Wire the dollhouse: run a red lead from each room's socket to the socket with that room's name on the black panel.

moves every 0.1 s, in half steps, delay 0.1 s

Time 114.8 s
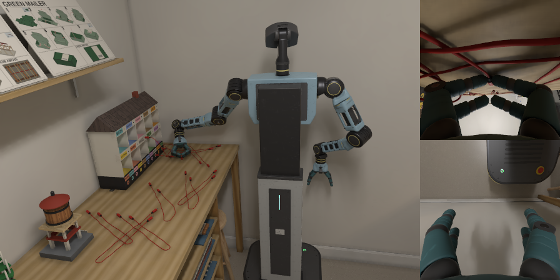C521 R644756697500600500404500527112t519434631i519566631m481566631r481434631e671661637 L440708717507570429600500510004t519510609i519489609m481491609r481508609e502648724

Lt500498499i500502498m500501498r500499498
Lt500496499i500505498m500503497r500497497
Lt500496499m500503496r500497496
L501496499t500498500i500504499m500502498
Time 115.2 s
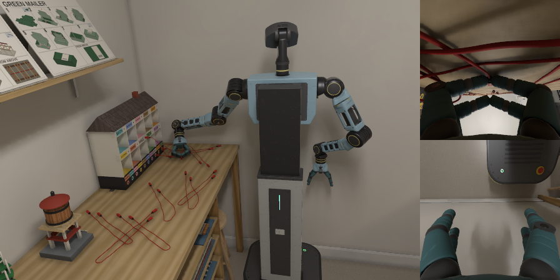C521 R644756697500600500404500527112t519434631i519566631m481566631r481434631e671661637 L440708717507570429600500510002t518509608i519490608m481493608r481507608e502648724

L500490497t500498499i500504498m500503498
L500478497t500497498i500505497r500496498
L500462497i500506496m500504497r500496497
L503452497i500504498m500503499r500497499
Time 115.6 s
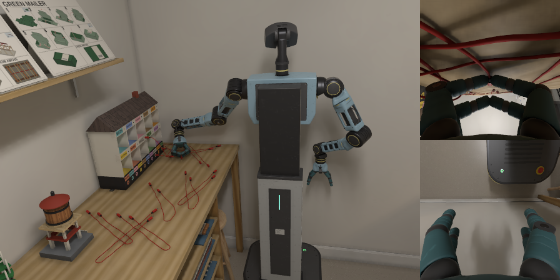C521 R644756697500600500404500527112t519434631i519566631m481566631r481434631e671661637 L440706717507570428600500510002t519509609i519490608m481494608r481506608e503648724

L503448497
L503458497t500497498i500505497m500503498r500497498
Li500504497
L501488499r500497498
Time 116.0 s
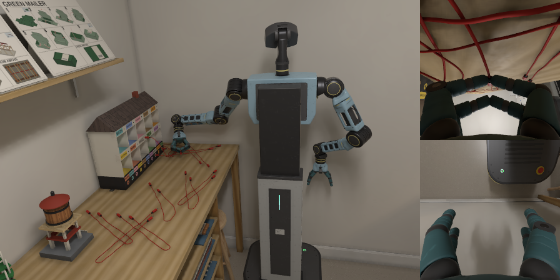C521 R644756697500600500404500527112t519434631i519566631m481566631r481434631e671661637 L440699717507570429600500510002t519508608i519490609m481494608r481506608e505648726

hold
hold
hold
hold
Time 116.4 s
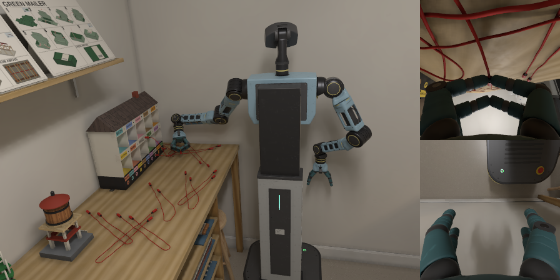C521 R644756697500600500404500527112t519434631i519566631m481566631r481434631e671661637 L440698717507569428600500510002t519508608i519490608m481494608r481506608e506647726

hold
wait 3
L500492497500508500500t500496497i500507495m500505496r500495496
L497484497500518500500t500494496i500510493m500508494r500492494
L491472497500532500500t500493495r500492493
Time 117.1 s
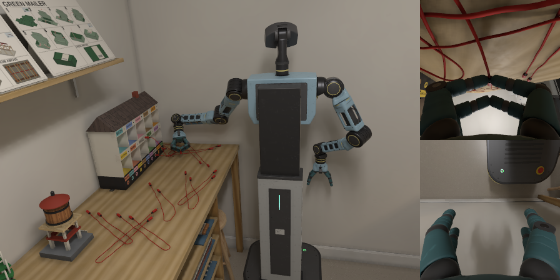C521 R644756697500600500404500527112t519434631i519566631m481566631r481434631e671661637 L440698717506569428600500509002t519508608i519490608m481494608r481506608e506648726

L489464498500542500500m500508494r500492494e548514501
L486456498500548500500i500511492
L486452498500550500500
L483448498500550500500
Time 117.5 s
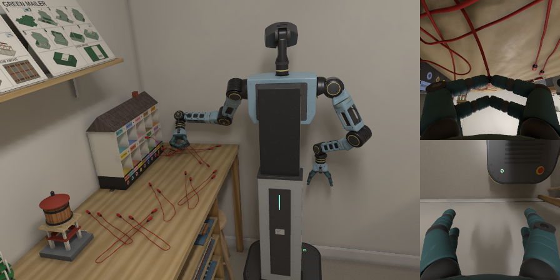C521 R644756697500600500404500527112t519434631i519566631m481566631r481434631e671661637 L438693717491570429599500488002t519508608i519490609m481495607r481505607e513650726

L483446498500550500500
L482442499499548501500
L483442500499548501500
L483440500499548501500
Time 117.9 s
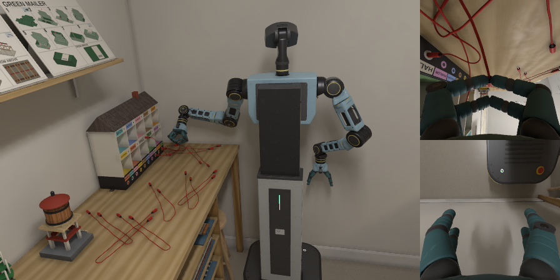C521 R644756697500600500404500527112t519434631i519566631m481566631r481434631e671661637 L434684717472570435592500460002t519508608i519490609m481495607r481505607e520653724

L483440500500550500500
L482440499499550501500
L480442501499550501500
L479442502499550501500
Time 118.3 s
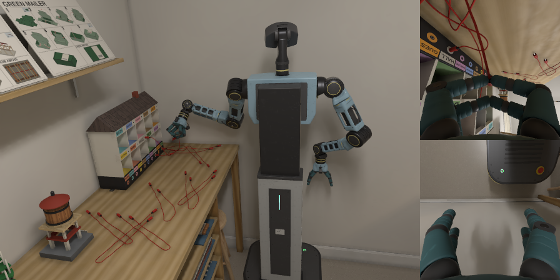C521 R644756697500600500404500527112t519434631i519566631m481566631r481434631e671661637 L431674718454570445577500436002t519508608i519490609m481495607r481505607e525655722

L480442503500550500500
L480444503500550500500
L480446503500548500500
L480450503499548501500
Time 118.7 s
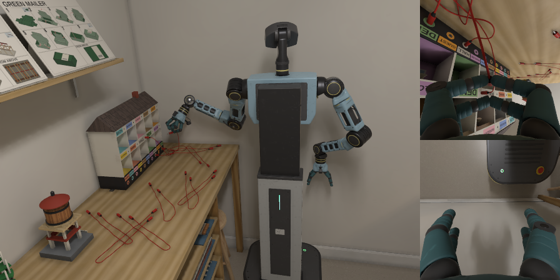C521 R644756697500600500404500527112t519434631i519566631m481566631r481434631e671661637 L427665719440570461555500417002t519508608i519490609m481495607r481505607e527656721

L479452505499550501500
L479454505499550501500
L479458505500550500500
L480464506500550500500
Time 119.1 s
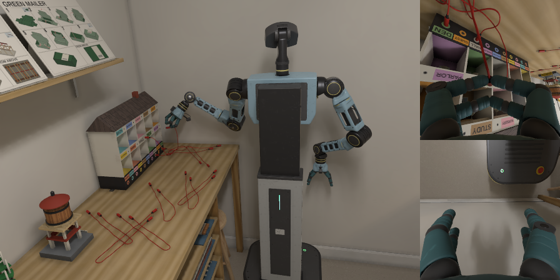C521 R644756697500600500404500527112t519434631i519566631m481566631r481434631e671661637 L423657721431570479530500405002t519508608i519490609m481495607r481505607e526657719

L480468506501550501500
L479474508501550501500
L480480506501548501500
L480484506500544500500
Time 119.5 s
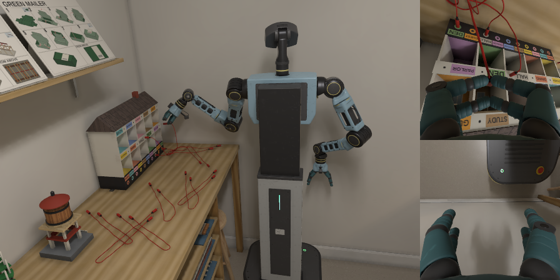C521 R644756697500600500404500527112t519434631i519566631m481566631r481434631e671661637 L420652723428570499502500400002t519508608i519490609m481495607r481505607e521658718

L483490506500540500500
L487494505500532500500
L492498503500522500500
L497500500500512500500
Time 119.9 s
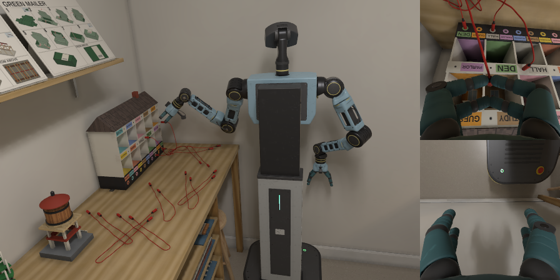C521 R644756697500600500404500527112t519434631i519566631m481566631r481434631e671661637 L417650725430570516478500402002t519508608i519490609m481495607r481505607e516658716

hold
hold
hold
L493520496501502499500
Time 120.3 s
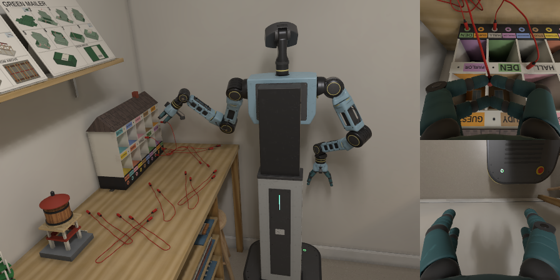C521 R644756697500600500404500527112t519434631i519566631m481566631r481434631e671661637 L416650725431570519473500404002t519508608i519490609m481495607r481505607e515658715

L483542495500504497500
L472560495501504496500
L465562497500504494500
L463552498t500492494i500513490m500510492r500490492
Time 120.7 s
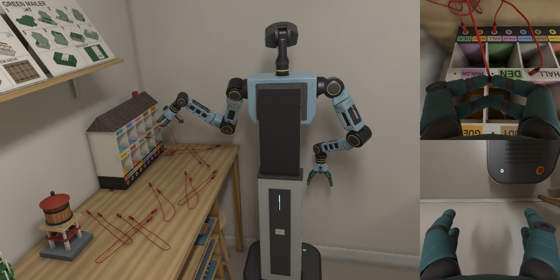C521 R644756697500600500404500527112t519434631i519566631m481566631r481434631e671661637 L413657725432571521471500404002t519508608i519490609m481495607r481505607e515659714

L465538500498504496500t500491493i500515488m500512490r500488490e480496498
L472524501t500489492i500516486m500513488r500486488
L480514501t500488490i500518483m500515486r500485486
L486506500i500518484m500514487r500486487
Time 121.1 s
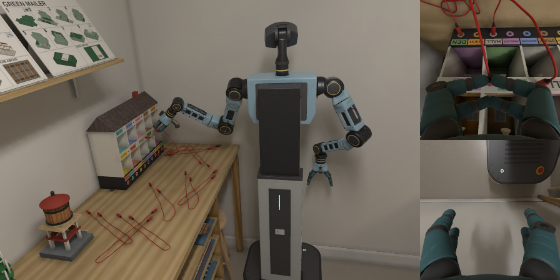C521 R644756697500600500404500527112t519434631i519566631m481566631r481434631e671661637 L408663725435572522469500405002t519508609i519490609m481495607r481505607e512659713

L489502500t500491493i500514488m500511491r500489491
L489498500t500494496i500511492m500507495r500493495
L487498502r500493494
L487498502
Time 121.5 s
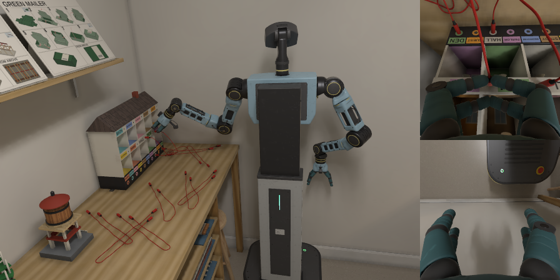C521 R644756697500600500404500527112t519434631i519566631m481566631r481434631e671661638 L405664726435572522469500405002t519508609i519490609m481495608r481505608e510659713

L487498502
L487498502
L486500503t500493495i500512491m500509493r500491493
Lt500491493i500514489m500511491r500489491
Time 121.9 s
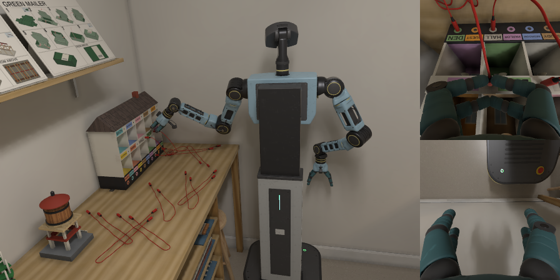C521 R644756697500600500404500527112t519434631i519566631m481566631r481434631e671661637 L404664726435572522469500405002t519509609i519490609m481495608r481505608e508658713

Lt500490492i500515487m500513489r500487489
Lt500489491i500517484m500514487r500486487
Lt500488490i500519482m500516485r500484485
Lt500486487i500520480m500517482r500483482
hold
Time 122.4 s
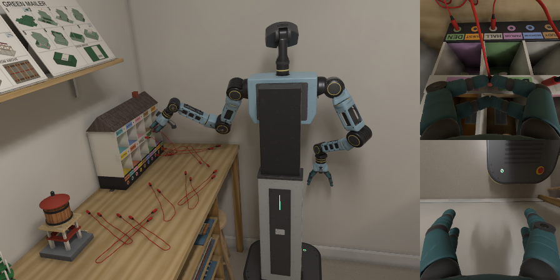C521 R644756697500600500404500527112t519434631i519566631m481566631r481434631e671661637 L403664726435572522469500405002t519508609i519490609m481495607r481505608e507658713

L494500500503500506500t500484485i500522477m500519479r500481479
L494498500506500517500i500523476r500480479
L494496500509500528500i500523475m500519479r500480478
L494496500511500535500
